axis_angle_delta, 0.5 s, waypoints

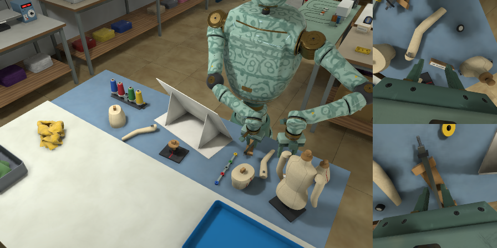R 293 129 25, -21 0 -98, 0 -100 0, 29. L 375 321 132, 0 0 -100, -58 82 0, 53. Base. Camera 1400 462 1135, -62 -42 -66, -56 83 0

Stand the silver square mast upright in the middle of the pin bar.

right position: 0.0 -0.1 0.0; rotation: 0.07 -0.04 1.00 0.5; gripper: 0.0
base: 0.0 0.0 0.0
